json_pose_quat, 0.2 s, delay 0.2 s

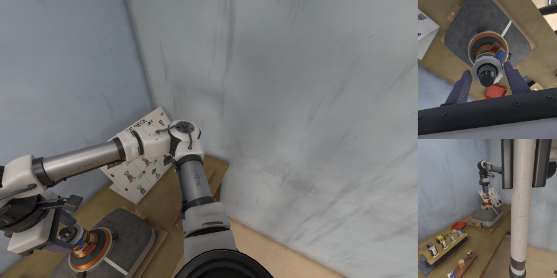R 301 404 282, 2 -1 -100, -76 -65 -1, 58. Base. Head 13 41. Camera 252 19 728, 73 17 -66, 23 -97 0
{"arm": {"position": [0.301, 0.404, 0.282], "rotation": [0.001, -0.908, 0.419, -0.011], "gripper": 0.058}, "base": [0.000, 0.000, 0.000], "head": [0.227, 0.717]}

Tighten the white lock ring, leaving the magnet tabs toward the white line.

{"arm": {"position": [0.301, 0.404, 0.283], "rotation": [0.002, -0.908, 0.419, -0.002], "gripper": 0.039}, "head": [0.229, 0.717]}
